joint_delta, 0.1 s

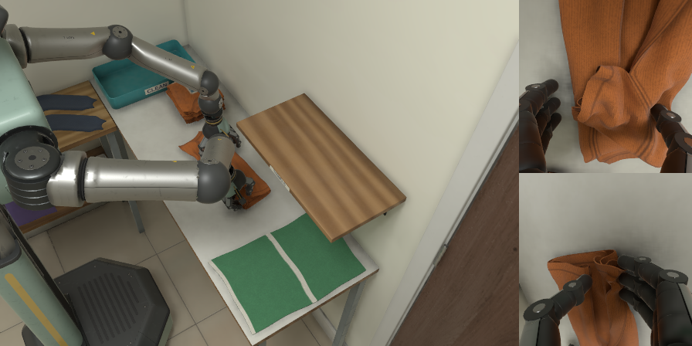R joints 81 29 -119 89 -47 -23 -32, 585 -167 796, 31 0 -95, -95 0 -31, 31, tips 0 -25 145, 23 23 147, 0 24 147, -23 23 146. L joints 76 3 -111 48 -61 0 139, 629 64 784, 7 0 -100, -100 -2 -8, 111, tips 0 66 145, 23 -64 147, 0 -63 147, -23 -64 147. Torso joints 799. Base. Camera 120 -1015 2130, 33 53 -78, 85 -52 1

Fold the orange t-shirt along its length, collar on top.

R503505501517497487508515t500491500i500509500m500509500r500509500 L499501500502502497501499t500499500i500500500m500500500r500500500 B500500500
